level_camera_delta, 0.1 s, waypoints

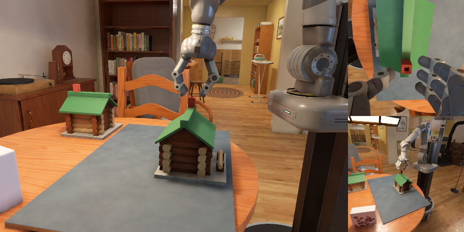R 68 138 835, -9 100 3, -98 -9 18, 42, tips 0 -34 176, 30 32 178, 0 32 178, -30 32 178. Base. Camera 404, 0 27 96, 100 -2 0

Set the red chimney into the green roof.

R539482568500500500591t500448500i500550500m500549499r500549500 B499500500
